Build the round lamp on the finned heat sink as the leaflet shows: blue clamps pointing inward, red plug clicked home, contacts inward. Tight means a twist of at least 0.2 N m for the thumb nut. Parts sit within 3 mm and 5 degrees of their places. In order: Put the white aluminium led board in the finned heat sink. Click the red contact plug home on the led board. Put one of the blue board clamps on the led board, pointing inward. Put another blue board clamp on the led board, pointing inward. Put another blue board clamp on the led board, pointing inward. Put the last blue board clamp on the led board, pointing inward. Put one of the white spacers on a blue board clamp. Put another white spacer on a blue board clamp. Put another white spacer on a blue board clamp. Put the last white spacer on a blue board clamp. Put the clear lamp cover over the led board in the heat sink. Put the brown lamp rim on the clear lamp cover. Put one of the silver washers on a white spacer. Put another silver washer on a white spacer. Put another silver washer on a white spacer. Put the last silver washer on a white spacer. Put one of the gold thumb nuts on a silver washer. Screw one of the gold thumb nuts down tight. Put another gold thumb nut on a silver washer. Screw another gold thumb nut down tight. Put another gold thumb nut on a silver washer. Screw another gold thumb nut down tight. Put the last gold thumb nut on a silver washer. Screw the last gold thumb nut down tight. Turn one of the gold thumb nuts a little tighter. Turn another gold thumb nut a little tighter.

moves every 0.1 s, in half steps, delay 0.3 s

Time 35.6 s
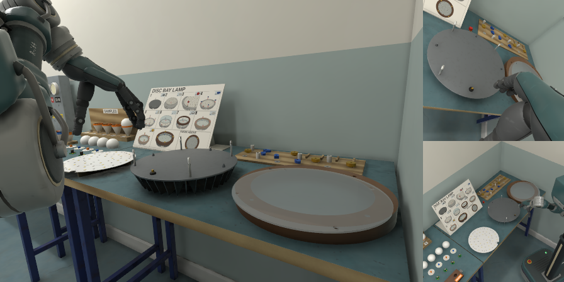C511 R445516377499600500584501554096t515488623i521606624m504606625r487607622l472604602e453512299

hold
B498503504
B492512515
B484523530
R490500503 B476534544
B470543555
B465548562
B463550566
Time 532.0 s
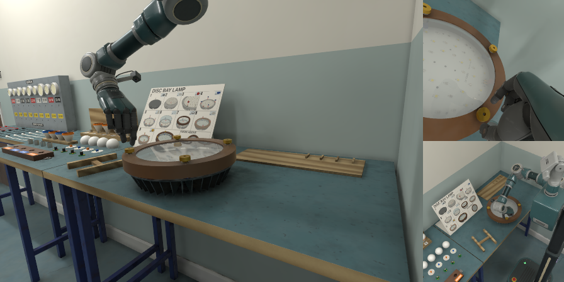C511 R442531413500600499567499426023t515520625i515573626m507543574r490541566l479539559e486448397

R498524500
R498514498
R496504498
hold
hold
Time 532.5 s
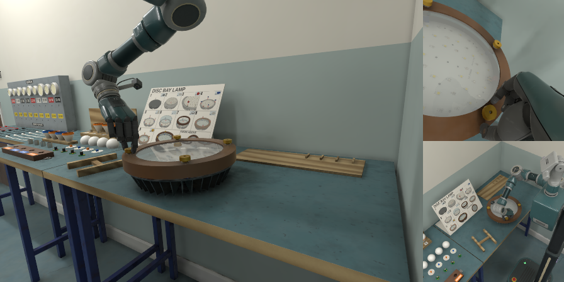C511 R442537413500600499567499426023t515520625i515573626m507543574r490541566l479539559e485452397

Rt500506500i500494500
R498498502
Ri500494500
Rt500505500i500494500
R496500500t500505500i500496500
Rt500505500i500499500
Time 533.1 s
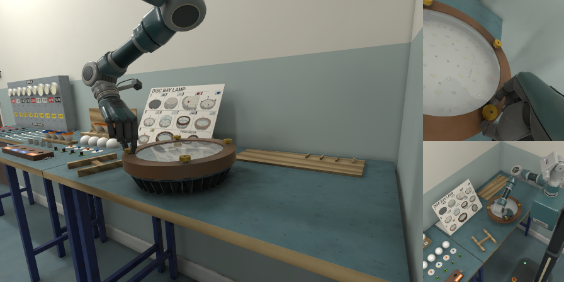C511 R442536413500600499567499426015t515526625i515568626m507543574r490541566l479539559e485451397

Rt500505500i500499499
Rt500507498i501489497
Rt501521492i504473490m500500497r500500498l500500498
Rt504534484i508460481r500500497
Rt505538480i509458477m500500497l501500497
Ri509459478m500500497r500500497
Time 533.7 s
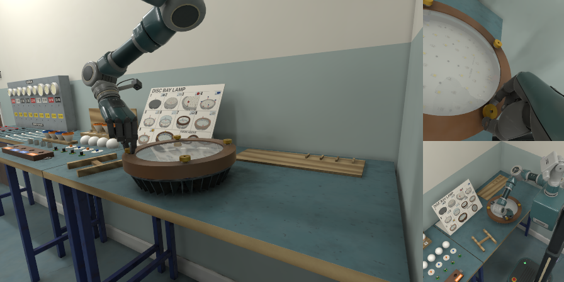C511 R442537413500600499567499426008t515531624i515566626m507543574r490541565l479539559e485452397

Rm500500497r500500497l501501498
Rm500500497l500500498
Rm500500497r500500497l500500498
hold
Rt506537481m500500497r500501497l500501498
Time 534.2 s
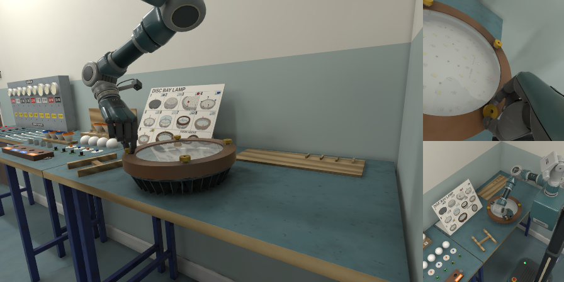C511 R442537413500600499567499426007t515533624i515565626m507544568r490540560l479540555e485452397

hold
R496500500500504500500m500500497r500501498l500501498
R498502498500518502500
R498502498500530502500
R498504498500536500500m500501499r500501499l500501499
R496504498500536500500
R496502496500524500500
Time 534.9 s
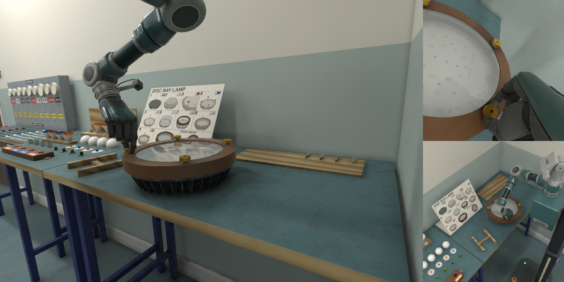C511 R442537413500600499559499419007t513532624i515565626m507544564r490541557l478541552e486453396

R494502496
Rt513538481r499501500
hold
R494502498500504500500
R496504498500512500500
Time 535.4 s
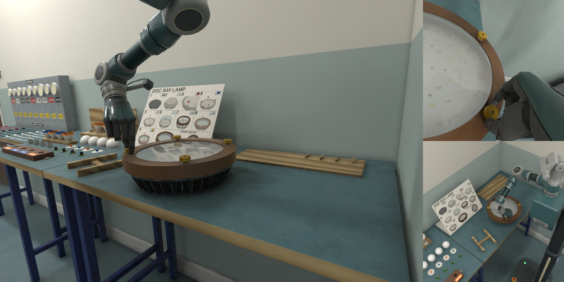C511 R442537413500600499544499410007t510532623i516564625m507545563r490542556l478542551e487454394

R496504498500522502500e506502492
R496504498500526502500t513538480i508460479
R496502498500526500500
hold
R494502498500508500500
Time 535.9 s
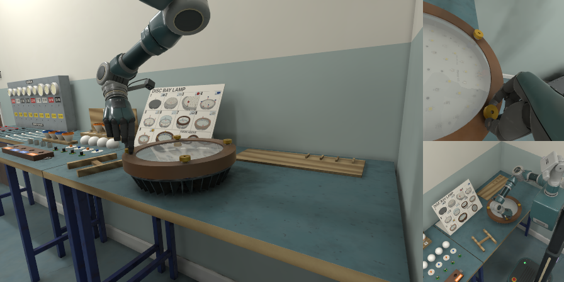C511 R442537413500600499535499406007t511532624i516564625m507545563r489543556l478542551e488454393

Rt514539480
hold
R496504498
R498504498500512500500
R500504498500522500500
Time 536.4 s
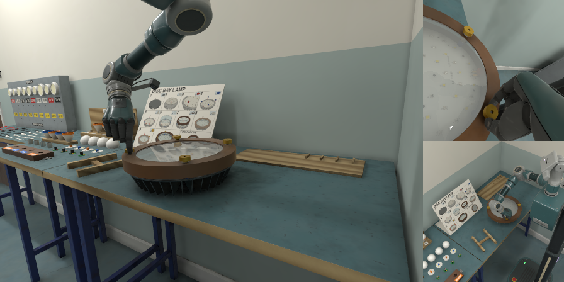C511 R442537413500600499526499403008t512532624i516564625m507545563r489543556l478542551e489455392

R498504498500526500500
R498504498500526500500t514539479
R496504498500518500500
hold
hold
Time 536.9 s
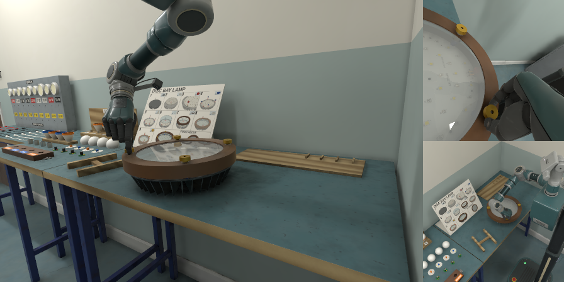C511 R442537413500600498513499401008t512532624i516564625m507545563r489543556l478542551e490456390

R498504498502514500500
R500504496500524500500
R500504496500528500500t514539479
R498502498500526500500t515540479i508461480
R496502498500518500500
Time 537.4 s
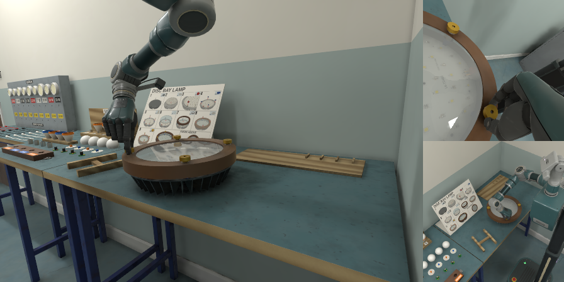C511 R442537413499600499502499400008t513532624i516564625m507545563r489543556l478542551e492457388

hold
hold
Rt513531487i505469487
Rt505511497i501489497
Rt500499500i500501500
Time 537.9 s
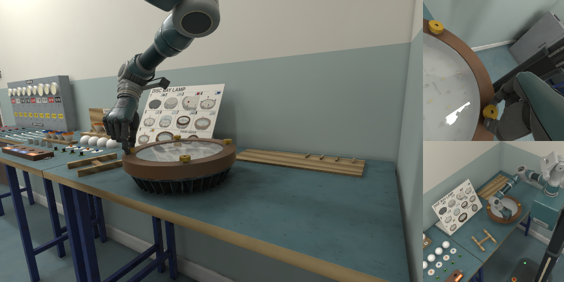C511 R442537413499600499489499401008t512531624i516564625m507545563r489543556l478542551e493457386

Rt500499500
Rt501499500i500502500
R498502498t501499500i500502500
Rt502494500i500505500m500500502r500499501l500499501
R498498498t502490500i499510500m500499505r500498504l500500503
R498484498t503491500i499510499m500498507r500499503l500499504e504486502
R500470502t502496500i499506499m499499507r500499507l501498506
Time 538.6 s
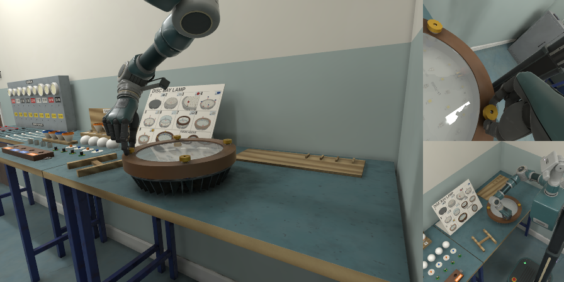C511 R442537413499600499488499401013t512528624i516567626m507545563r489543556l478542551e493457386

R503464508t501500500i500499500m499500506
R511468521500502500500t500502500i500496500l501500502
R527478546500506500500r500500502l501500502
R543488573500510500500i500498500m500500501r500500502
R555494588500512500500e478490531
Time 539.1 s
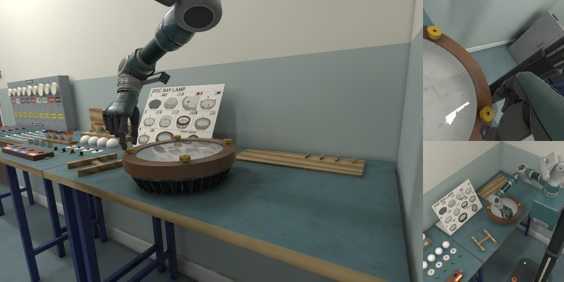C511 R443531414499600499488499401025t515520624i515576625m506543573r490541564l478539558e495453386

R556496594500514498500e467492540
R558494596502514498500e459496546
R556494594502512500500
R553494583502510500500
R544500569500510498500
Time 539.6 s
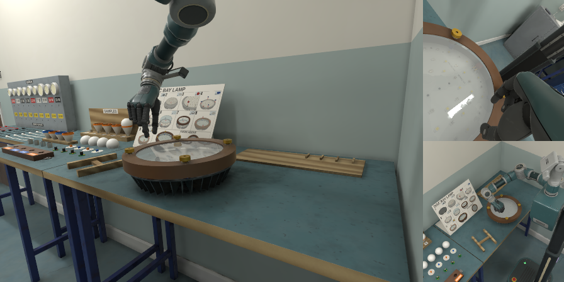C511 R457529435499600498477498403022t515521624i515573625m506543574r490541566l479539559e488451394

R525508544
R509518521502502498500
R502514504
hold
hold
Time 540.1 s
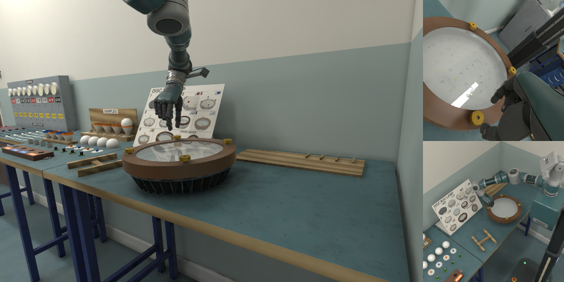C511 R468530454499600499469498405022t515521624i515573625m506543574r490541566l479539559e474454404

hold
R500512498500500498500
R502524498
R502528498
R500524496502500498500
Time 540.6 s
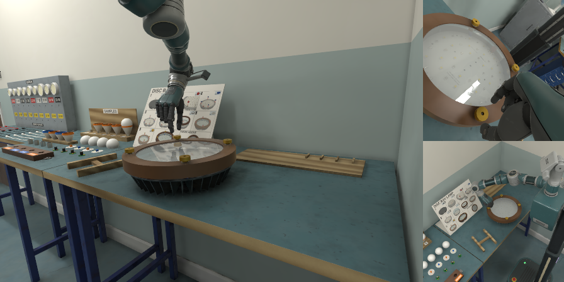C511 R468531454499600499469499405022t515521624i515573625m506543574r490541566l479539559e473455404

R496514496
hold
hold
hold
hold
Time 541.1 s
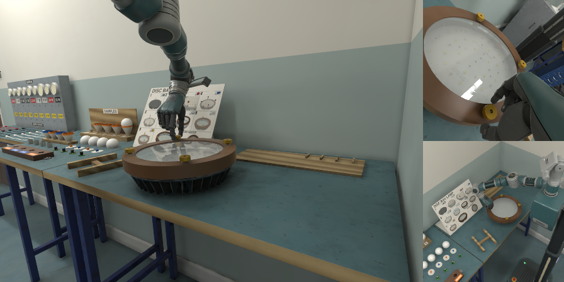C511 R469537454500600500469500405022t515521624i515573625m506543574r490541566l479539559e471458405

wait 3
R498496498t500504500i500496500
hold
Ri500496500
R498498498t500503500i499496500
Rt500503500i499496500
Rt500503500i500495500
Rt500504500i500499500
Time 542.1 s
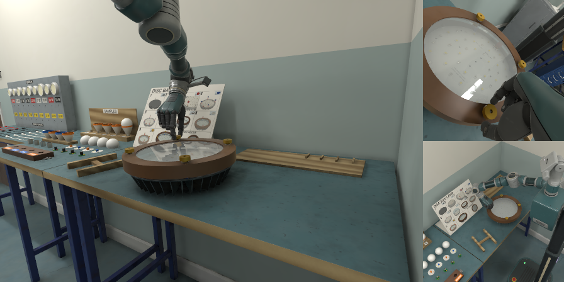C511 R469537454500600500469500405017t515524624i515570625m506543574r490541566l479539559e471458405

Rt500504500
Rt500504500
Rt500504500
Rt500506498i501491498
Rt502521493i504475492m500500498r500500498l500500498
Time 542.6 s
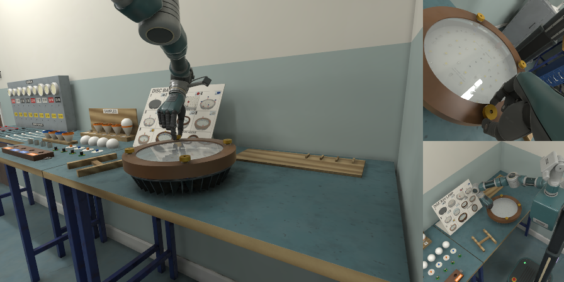C511 R470537454500600500469500405011t515530624i515568626m506543574r490541566l479539559e471458405

Rt504534484i507463483m500500497r500500497
Rt505537481i507461480m500500497l501500497
Rt505538481i507461480m500500497r500500497
Rm500500497r500500497l501501498
Rm500500497l500500498
R498498498500500500500m500500497r500500497l500500498
